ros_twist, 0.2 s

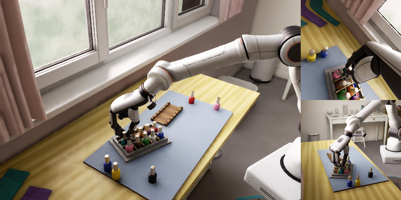R 521 530 93, -2 0 -100, 70 71 -1, 4, tips 21 52 176, 34 80 178, 9 76 178, -14 61 79, -31 60 72. Camera -210 923 782, 69 -48 -54, -55 -83 3

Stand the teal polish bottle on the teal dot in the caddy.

twist: {linear: {x: 0.000, y: -0.002, z: -0.024}, angular: {x: 0.00, y: -0.05, z: 0.00}}
gripper: {position: 0.000}
thumb: {thumb_x: 0.000, thumb_y: 0.000, thumb_z: 0.000}
index: {index_x: 0.000, index_y: 0.000, index_z: 0.000}
middle: {middle_x: 0.000, middle_y: 0.000, middle_z: 0.000}
ring: {ring_x: 0.000, ring_y: 0.000, ring_z: 0.000}
little: {little_x: 0.000, little_y: 0.000, little_z: 0.000}
